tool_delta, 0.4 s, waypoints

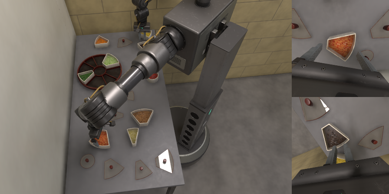R -32 1153 1254, 0 100 0, -100 0 7, 22. L -257 1177 514, 0 100 0, -20 0 -98, 110. Base. Camera 1257, 0 84 54, 100 0 0

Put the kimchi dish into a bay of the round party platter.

R500500500 L498500543500500501500 B500500500
